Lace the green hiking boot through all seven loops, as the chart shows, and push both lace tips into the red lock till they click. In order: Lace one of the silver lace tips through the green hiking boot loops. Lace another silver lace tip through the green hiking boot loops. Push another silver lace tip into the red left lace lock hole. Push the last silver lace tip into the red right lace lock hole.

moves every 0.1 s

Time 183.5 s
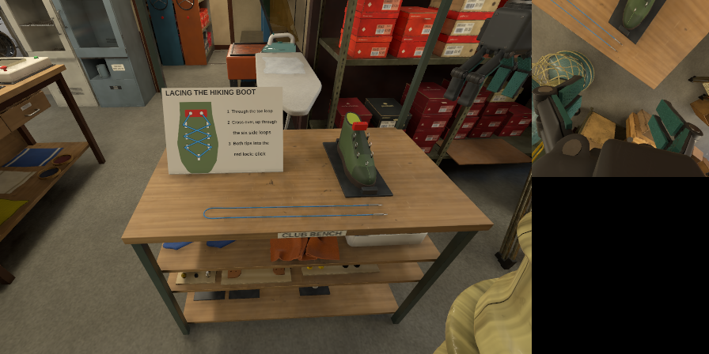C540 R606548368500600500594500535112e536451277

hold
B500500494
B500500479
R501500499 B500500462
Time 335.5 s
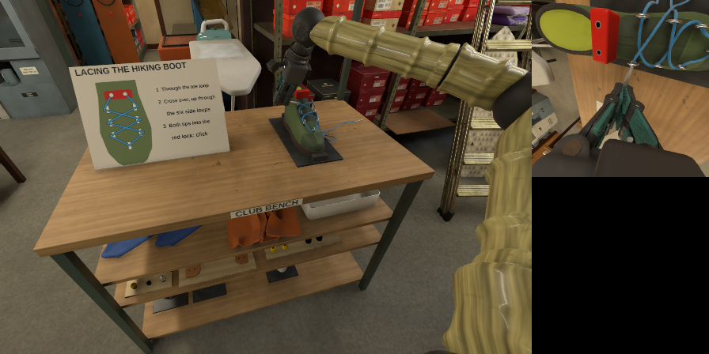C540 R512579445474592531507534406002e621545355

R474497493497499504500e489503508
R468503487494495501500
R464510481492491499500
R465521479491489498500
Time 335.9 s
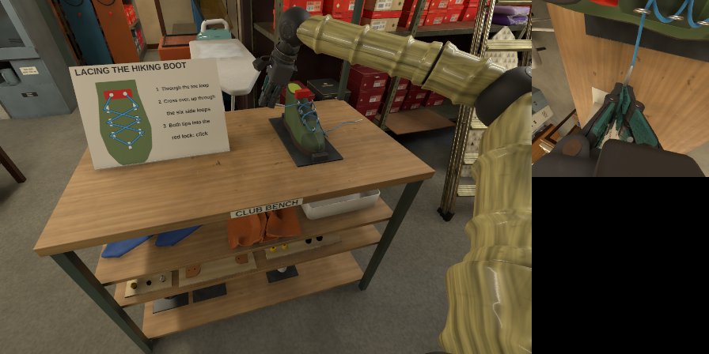C540 R499580440470593521513526404002e614545360

R469532478490488497500e476509516
R474540479489487496500e477514516
R476544481489487495500e477514515
R480542483491488495500e477513514
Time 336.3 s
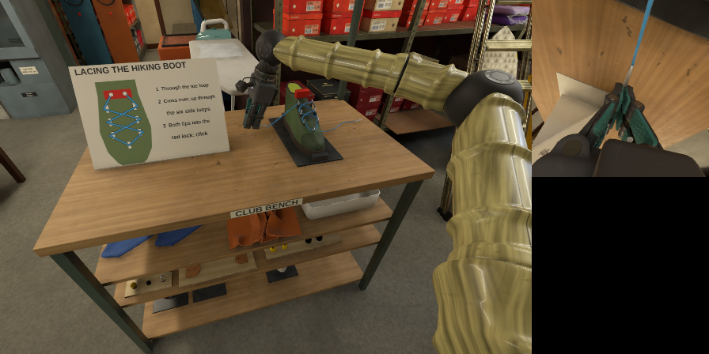C540 R487596431473596501532510406002e603549366

R485539485492490496500e482513511
R494530492494493497500e489511507
R501521498497496498500e497509503
R504513501
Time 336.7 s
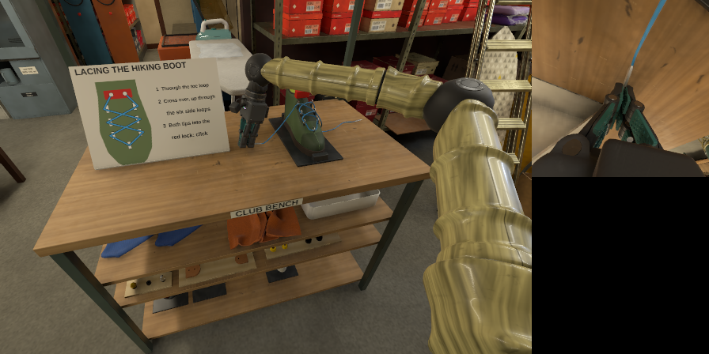C540 R484610427479597490543500410002e598554370

R505506502
R503502501
R501500500500500500512
hold
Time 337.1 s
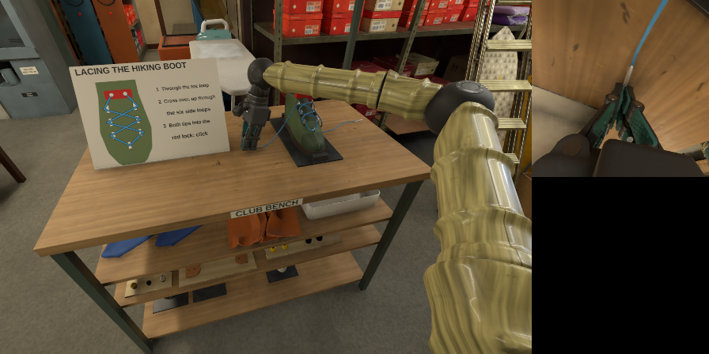C540 R485612428479597490543500410003e599555370

hold
hold
hold
R502497501502500496500
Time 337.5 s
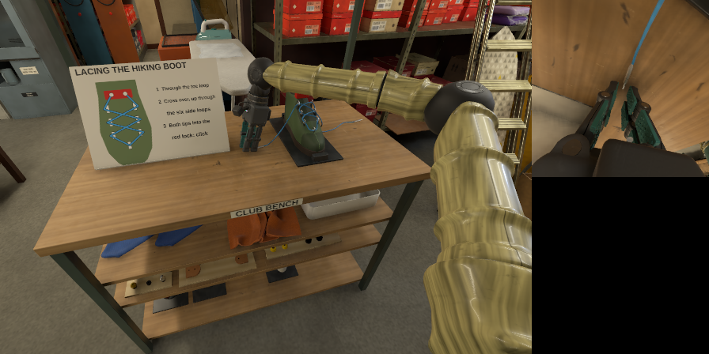C540 R485612428479597490543500410018e599555370

R506495503504500493500
R511494505505500489500
R515496506506500487500e493488500
R516497508507500486500e491488501
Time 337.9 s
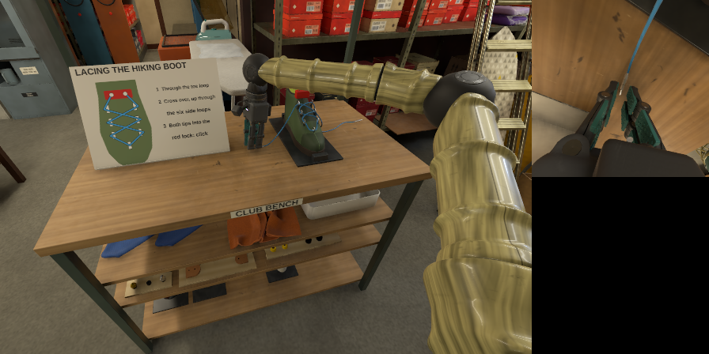C540 R490610430493600497543500410018e596550370

R516499508507500485500e489487501
R516499508507500484500e488487501
R516499507507500485500
R513500506506500488500
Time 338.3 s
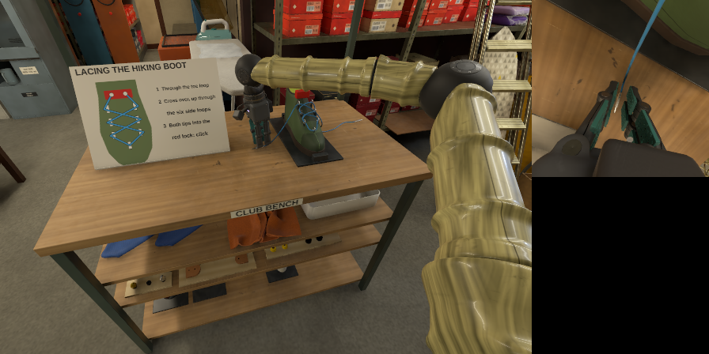C540 R497610434514599507543500410018e592545370

R509499504505500490500
R505500502
R502500500501500498500
hold
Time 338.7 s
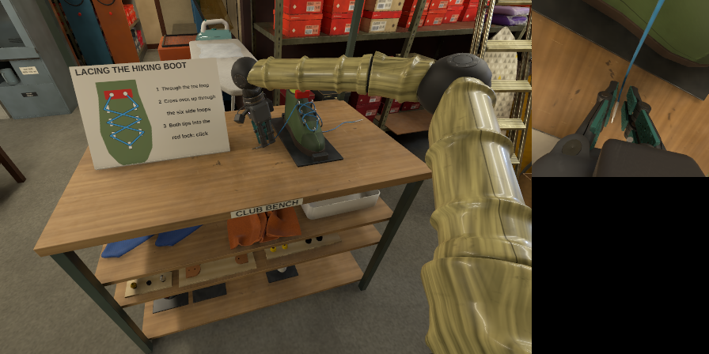C540 R500610435523597511543500410018e591542370

hold
R498502499500500500497
R498504499
R499506499
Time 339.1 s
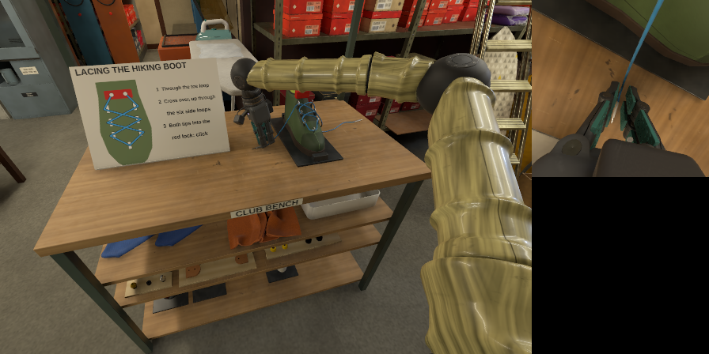C540 R499611435523597511543500410015e590542370

R499505500
R499503500
hold
R500501500500500499493
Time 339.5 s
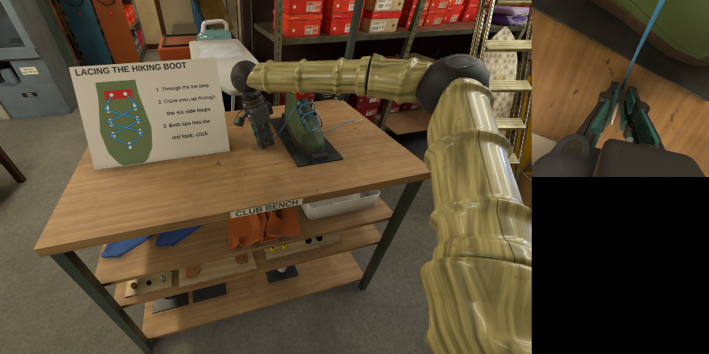C540 R499612435523597511543500410015e590543370

R500501500500500499493
R500501499500500500489
hold
hold
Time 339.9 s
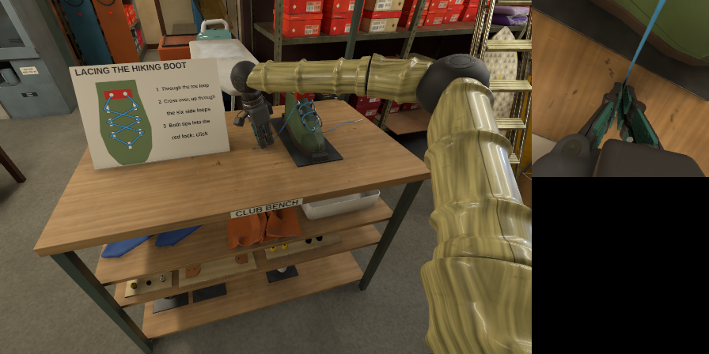C540 R499613435523597511543500410005e590543370

hold
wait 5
R499494500e500501500
R499486500e500497499
R499473499502499500500e502489496
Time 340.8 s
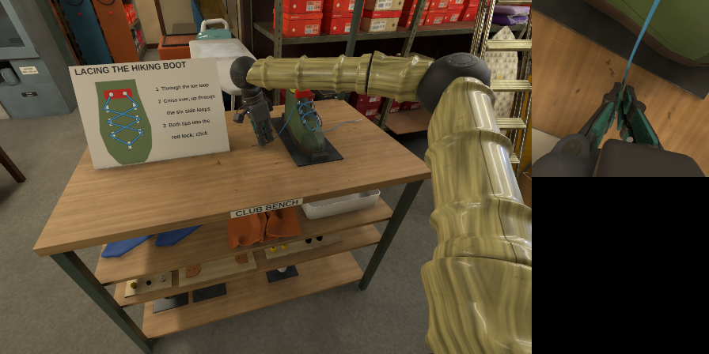C540 R499610435523597511543500410005e590542370

R498463498505496499500e503484494
R497458497509493499500e505481492
R496459496511491498500e508480490
R495458495513489498500e510481489
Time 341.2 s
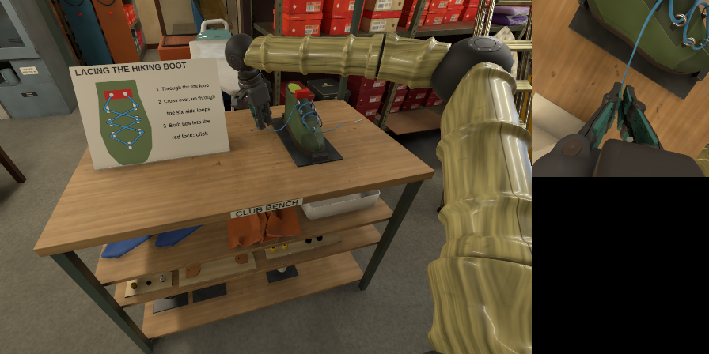C540 R498591433523593527553511416005e592535367

R495458495514488498500e511481488
R495458495514488499500e512482487
R495458495514488499500e513483487
R495459495514488498500e513486488
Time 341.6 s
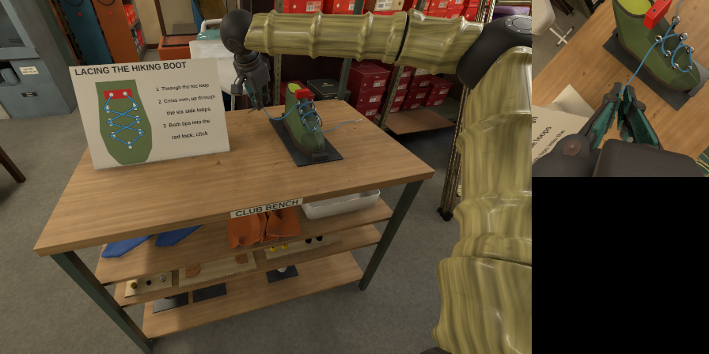C540 R496573431517585550568527432005e598527361

R495459496515488498500e513487488
R496459496515487498500e514488487
R496459495514487498500e515490487
R496459495514488499500e515492488
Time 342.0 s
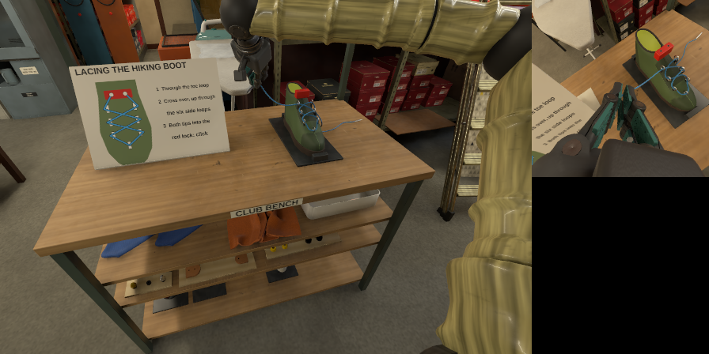C540 R494555430508571570580537453005e603521356

R496459496515488499500e515493488
R495460496515488498500e515494488
R495459495515487498500e516497489
R496459496514487499500
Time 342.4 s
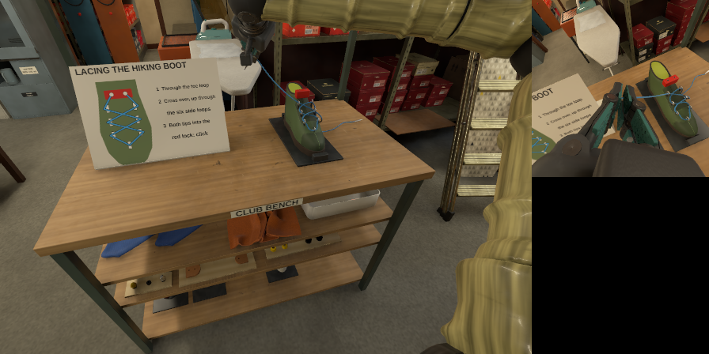C540 R492537428495554584588543478005e610519351

R497460496514488499500
R497460496515488499500
R496460496515487499500e516504491
R496461496514487498500e516506492
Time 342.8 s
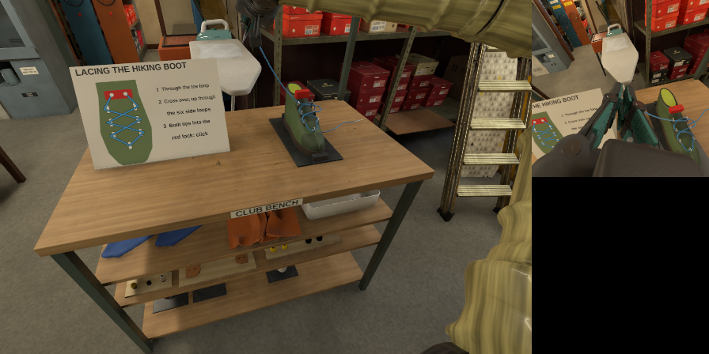C540 R490520426480536591590543503005e617519346

R498465499515488498500
R501476503515488499500
R505492508515487499500
R510512516515487499500
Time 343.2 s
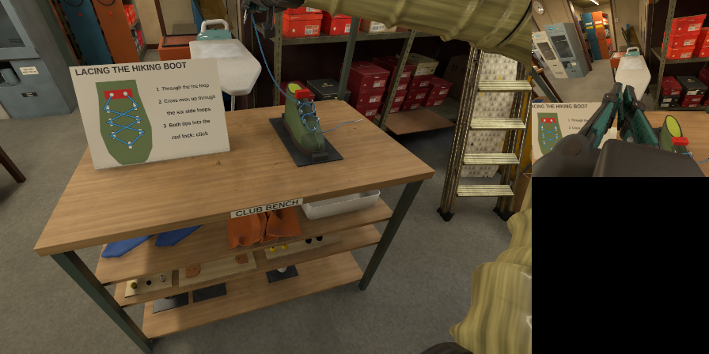C540 R491511427466519592589538526005e625524343

R515526522515487499500
R516533524515487499500
R516532522514488499500
R511524516510491499500
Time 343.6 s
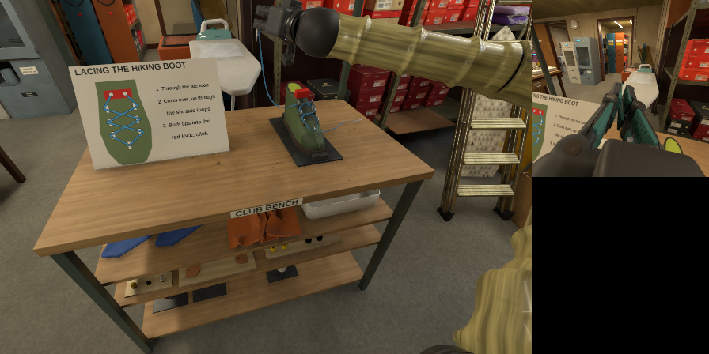C540 R498524437448499585582527550005e636541341

R507516510506494499500
R504510506504496499500
R504509506503497500500
R504509506503497500500
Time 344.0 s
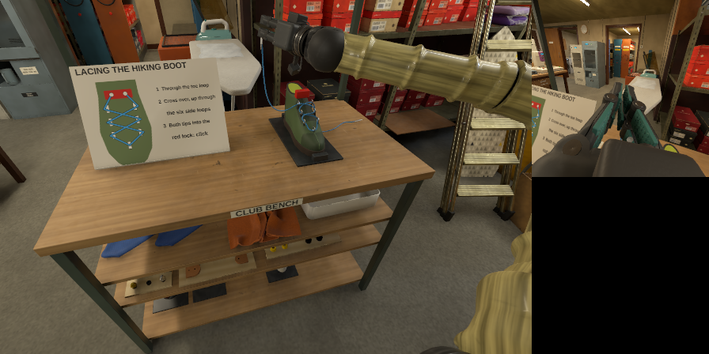C540 R500529440443494582579523557005e639547340

R503508506504497500500
R502508506504497499500e503523504
R503509506504497499500e504532505
R504510506503497500500e503534505
